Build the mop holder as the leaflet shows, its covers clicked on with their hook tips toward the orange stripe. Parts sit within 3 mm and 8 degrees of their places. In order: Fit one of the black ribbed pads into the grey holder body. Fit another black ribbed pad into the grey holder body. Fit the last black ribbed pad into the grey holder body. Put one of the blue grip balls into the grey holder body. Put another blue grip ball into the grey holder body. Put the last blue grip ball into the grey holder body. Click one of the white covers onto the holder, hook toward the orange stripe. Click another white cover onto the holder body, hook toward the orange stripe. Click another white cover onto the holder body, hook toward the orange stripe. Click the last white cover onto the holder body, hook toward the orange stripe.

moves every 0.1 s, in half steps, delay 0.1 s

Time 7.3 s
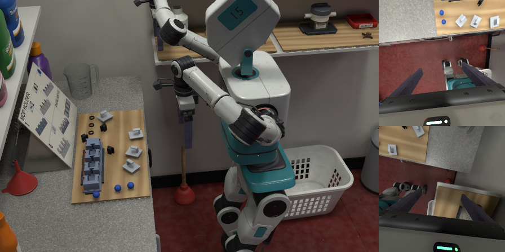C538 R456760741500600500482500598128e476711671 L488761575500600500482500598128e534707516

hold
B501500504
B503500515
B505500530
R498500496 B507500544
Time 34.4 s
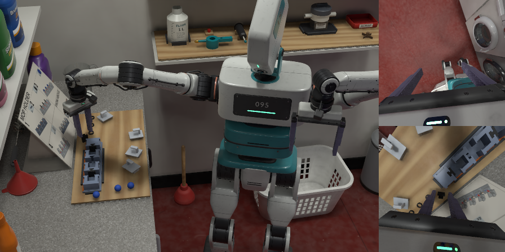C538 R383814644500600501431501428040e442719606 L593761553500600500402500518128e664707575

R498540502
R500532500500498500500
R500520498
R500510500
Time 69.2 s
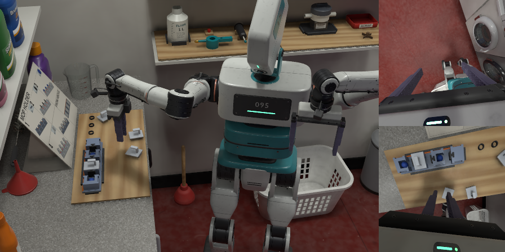C538 R425798617499600500518500598030e485725570 L593761553500600500402500518128e664707575

R530564524502516498500
R514556512502510498500
R504538504
R500518500500502500500
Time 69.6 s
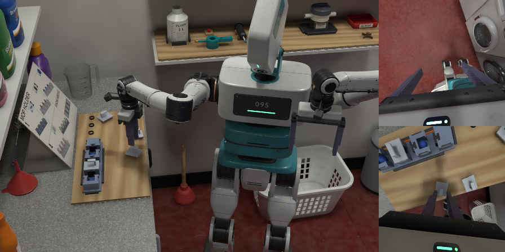C538 R435810624500600500531500595030e484729569 L593761553500600500402500518128e664707575

hold
R500500500
hold
R500502500
R500510498
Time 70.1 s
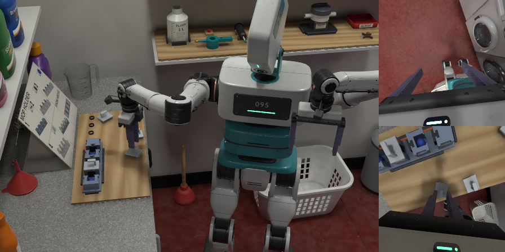C538 R435813624500600500532500595030e483730568 L593761553500600500402500518128e664707575

R500520498
R500530498500498500500
R500536498
R498530498
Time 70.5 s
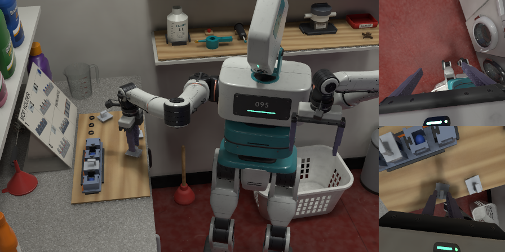C538 R435818624500600500531500595030e482733568 L593761553500600500402500518128e664707575

R498520498
R500508500
hold
R500500500
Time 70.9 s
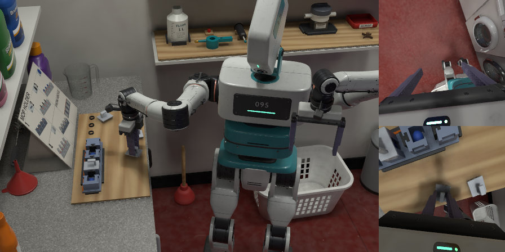C538 R435822624500600500531500595030e481735568 L593761553500600500402500518128e664707575

R500500500500500500470
hold
hold
hold
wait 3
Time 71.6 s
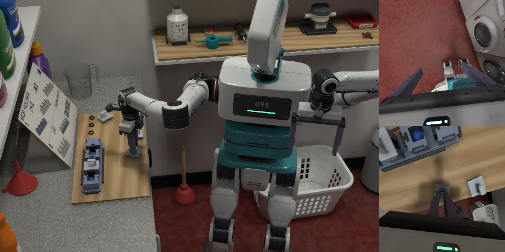C538 R435822624500600500531500595013e481735568 L593761553500600500402500518128e664707575

hold
R498482498500496500500
R492464498500492500500
R474450492500484500500
R450446488500478500500
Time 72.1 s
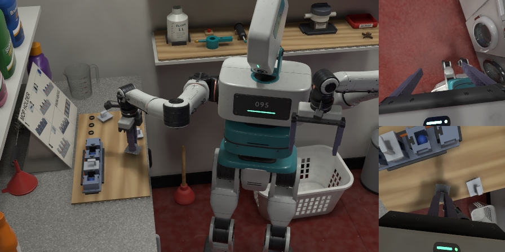C538 R434816623500600500527500596013e482733568 L593761553500600500402500518128e664707575

R426462485500474500500e466478518
R410484481500472500500
R404496477500470500500
R404500477500470502500
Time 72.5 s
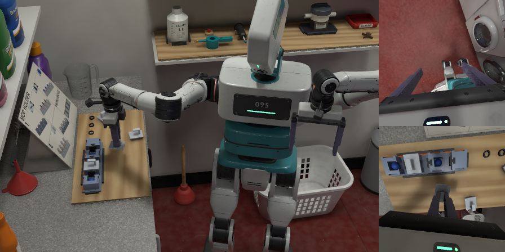C538 R417809620501600501507499600013e475729571 L593761553500600500402500518128e664707575

R410502479498472502500
R418504481498476502500
R440508487498484502500
R464510492
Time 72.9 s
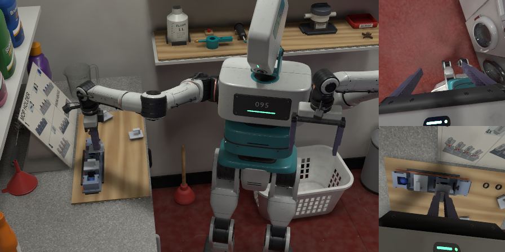C538 R400810616501600501489500599013e463731577 L593761553500600500402500518128e664707575

R482506496500498502500
hold
hold
hold
R504504498
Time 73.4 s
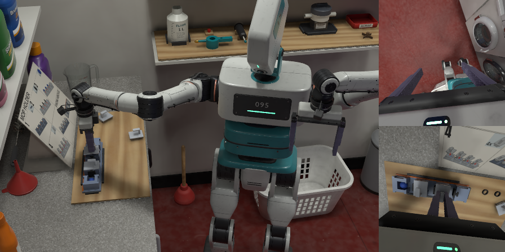C538 R395811615500600500485500599013e459733578 L593761553500600500402500518128e664707575

R504506498
R502506498
R502508500
R500508500
